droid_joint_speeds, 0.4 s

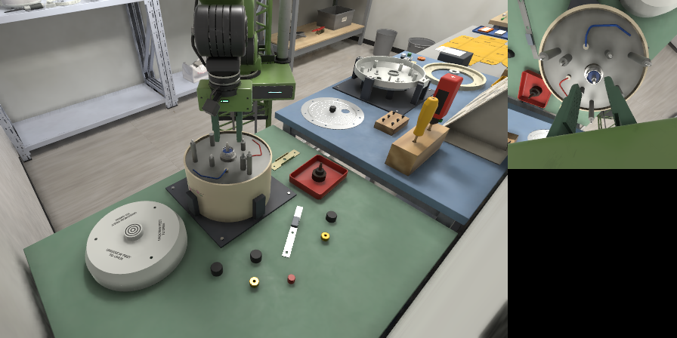R joints 3 28 111 0 41 0, 762 -42 171, 0 0 -100, -7 -100 0, 40. Torso joints 568. Base. Camera 1347 -14 585, -75 4 -66, 5 100 0

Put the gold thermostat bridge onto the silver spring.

[-0.24, -0.19, 0.24, 0.00, -0.05, 0.71, 0.62, 0.000, 0.000, 0.000, 0.000]
